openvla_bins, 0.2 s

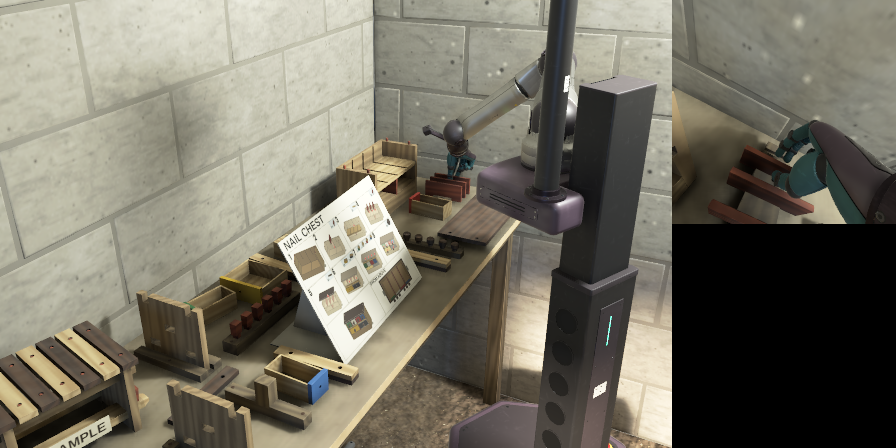R 381 -158 2334, -11 81 57, 52 -44 73, 19, tips 15 30 125, 24 64 125, 6 64 125, -10 40 66, -21 39 59. Base. Camera 930, -3 -90 -43

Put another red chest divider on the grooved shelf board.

128 128 128 128 128 128 51 128 128 128 128 128 128 128 128 128 128 128 128 128 128 128 128 128 128
